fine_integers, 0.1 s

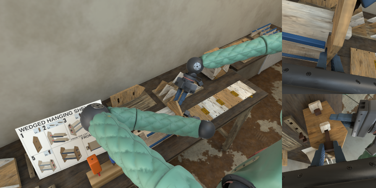R 607 -125 234, -18 60 -78, -98 -1 22, 24. L 552 -102 127, 79 0 -62, -1 -100 -1, 12. Base. Camera 97 416 1045, 59 -36 -72, -54 -84 -3
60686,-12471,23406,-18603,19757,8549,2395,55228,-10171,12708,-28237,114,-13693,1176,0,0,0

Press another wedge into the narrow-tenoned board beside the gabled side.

60725,-12284,22953,-18612,19724,8614,0,55235,-10131,12772,-28100,199,-13680,16,2,0,1
